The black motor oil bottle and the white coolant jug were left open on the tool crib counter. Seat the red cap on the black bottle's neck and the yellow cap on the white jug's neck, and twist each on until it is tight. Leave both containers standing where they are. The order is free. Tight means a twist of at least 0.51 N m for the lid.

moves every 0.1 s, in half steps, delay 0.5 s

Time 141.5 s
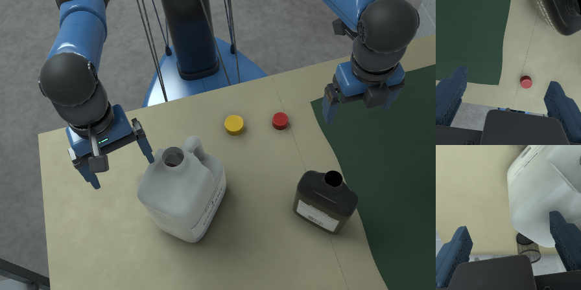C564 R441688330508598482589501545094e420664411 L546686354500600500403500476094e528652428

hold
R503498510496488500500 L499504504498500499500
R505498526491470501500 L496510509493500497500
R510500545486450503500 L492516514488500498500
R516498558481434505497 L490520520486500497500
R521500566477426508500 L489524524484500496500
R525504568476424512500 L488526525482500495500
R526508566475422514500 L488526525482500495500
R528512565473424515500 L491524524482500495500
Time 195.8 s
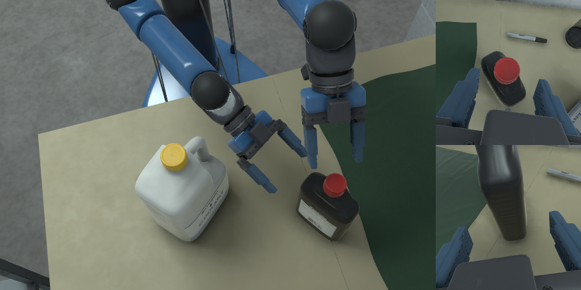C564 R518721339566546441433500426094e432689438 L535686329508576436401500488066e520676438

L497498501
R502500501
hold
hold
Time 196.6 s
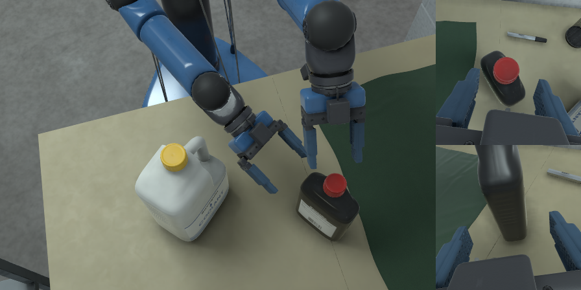C564 R519721339566546441433500425094e433689438 L534686329508576436401500488066e519676438

hold
hold
hold
hold
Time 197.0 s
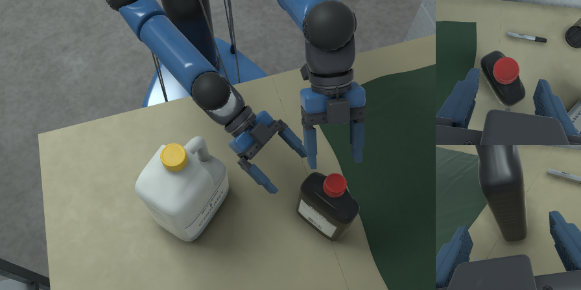C564 R519721339566546441433500425094e433689438 L534686329508576436401500488066e519676438

hold
hold
hold
hold
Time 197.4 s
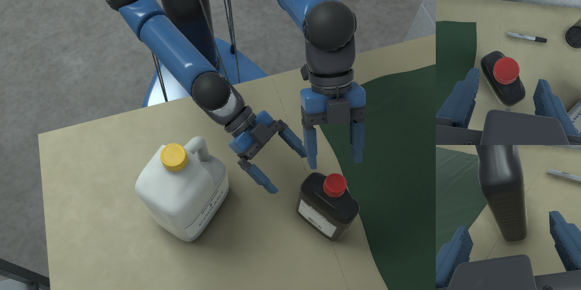C564 R519721339566546441433500425094e433689438 L534686329508576436401500488066e519676438

done
